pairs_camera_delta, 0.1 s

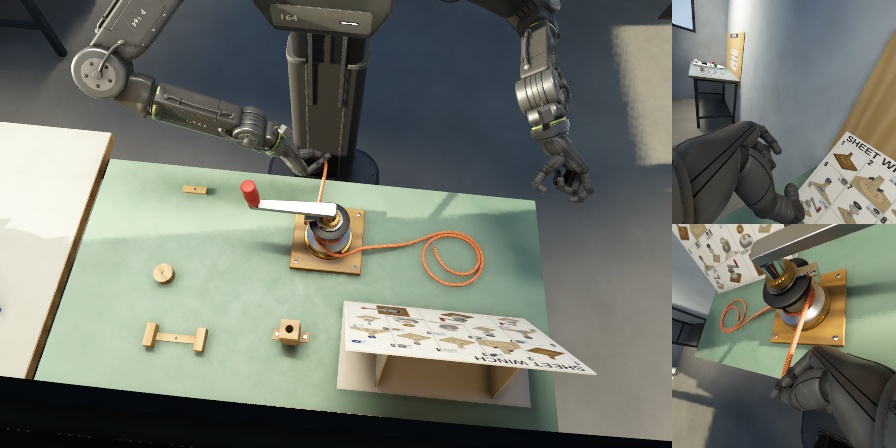R -25 -160 1088, 83 -26 49, 8 93 37, 0, tips 12 41 103, 19 36 103, 5 40 104, -8 36 47, -18 35 43. L 410 -45 849, -30 93 19, -94 -33 11, 26, tips 13 -13 90, 14 -66 91, 6 -37 62, -9 -34 55, -19 -34 49. Camera 1819, 4 -41 -91

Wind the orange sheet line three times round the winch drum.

R: position x=+63 y=+12 z=-7 rotation rx=-0.3 ry=-12.7 rz=+2.4 thumb thumb_x=+5 thumb_y=+27 thumb_z=-17 index index_x=-5 index_y=-13 index_z=-7 middle middle_x=-2 middle_y=-16 middle_z=-10 ring ring_x=+0 ring_y=+0 ring_z=+0 little little_x=+0 little_y=-1 little_z=+0 | L: position x=+0 y=+0 z=+0 rotation rx=+0.0 ry=+0.0 rz=+0.1 grip=+1 thumb thumb_x=+0 thumb_y=+0 thumb_z=+1 middle middle_x=+0 middle_y=+0 middle_z=+0 ring ring_x=+0 ring_y=+0 ring_z=-1 little little_x=+0 little_y=+0 little_z=-1
